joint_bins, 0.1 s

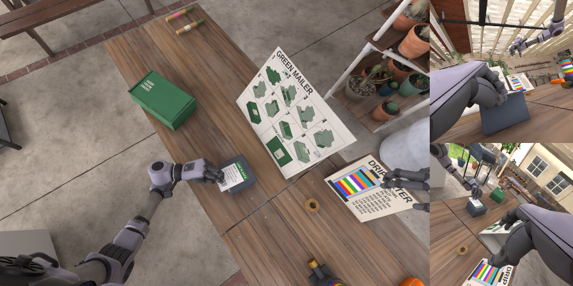R joints 2 74 92 -64 78 110, 406 -398 322, 2 13 -99, 36 92 13, 72, tips 15 3 124, 24 90 125, 5 90 125, -11 40 66, -27 38 59. L joints -8 3 71 -74 79 81, 345 45 78, 4 -87 -49, -41 43 -80, 1, tips 16 -43 123, 21 -55 126, 5 -62 124, -11 -40 59, -27 -38 54. Torso joints 683. Base. Camera 213 17 811, 34 11 -93, 31 -95 0

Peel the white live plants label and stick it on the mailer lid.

128 128 128 128 128 128 191 128 128 128 128 128 128 128 128 128 128 128 128 128 128 128 126 129 135 127 127 134 0 128 128 128 128 128 128 128 128 128 128 128 128 128 128 128 128 128 128 128
